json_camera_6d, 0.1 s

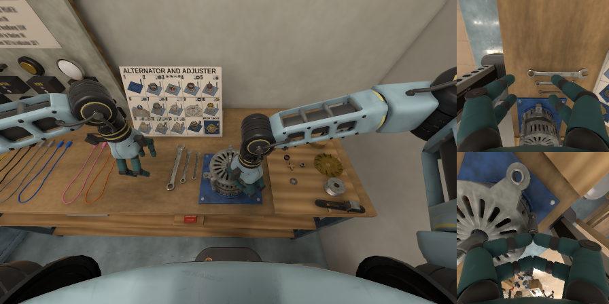R 44 102 500, -7 62 78, 64 63 -44, 0, tips 19 -8 108, 19 9 108, -19 5 107, -19 -5 107. L -259 34 484, 0 58 82, 1 -82 58, 55, tips 19 35 132, 19 -36 131, -19 -35 131, -19 35 131. Base. Head 0 54. Camera 578, 0 -58 -81
{"right": {"position": [0.044, 0.102, 0.500], "rotation": [0.764, -0.471, 0.441, 0.641, 0.626, -0.443], "gripper": 0.000, "thumb": [0.019, -0.008, 0.108], "index": [0.019, 0.009, 0.108], "middle": [-0.019, 0.005, 0.107], "ring": [-0.019, -0.005, 0.107]}, "left": {"position": [-0.259, 0.034, 0.484], "rotation": [-1.000, -0.004, 0.003, 0.005, -0.818, 0.576], "gripper": 0.055, "thumb": [0.019, 0.035, 0.132], "index": [0.019, -0.036, 0.131], "middle": [-0.019, -0.035, 0.131], "ring": [-0.019, 0.035, 0.131]}, "base": [0.000, 0.000, 0.000], "head": [0.001, 0.950]}

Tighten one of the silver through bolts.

{"right": {"position": [0.045, 0.103, 0.501], "rotation": [0.777, -0.456, 0.434, 0.625, 0.637, -0.451], "gripper": 0.000, "thumb": [0.019, 0.002, 0.100], "index": [0.019, -0.006, 0.096], "middle": [-0.019, -0.007, 0.096], "ring": [-0.019, 0.008, 0.096]}, "left": {"position": [-0.258, 0.033, 0.484], "rotation": [-1.000, -0.005, 0.002, 0.005, -0.817, 0.576], "gripper": 0.055, "thumb": [0.019, 0.036, 0.131], "index": [0.019, -0.035, 0.131], "middle": [-0.019, -0.035, 0.131], "ring": [-0.019, 0.034, 0.131]}, "base": [0.000, 0.000, 0.000], "head": [0.000, 0.950]}
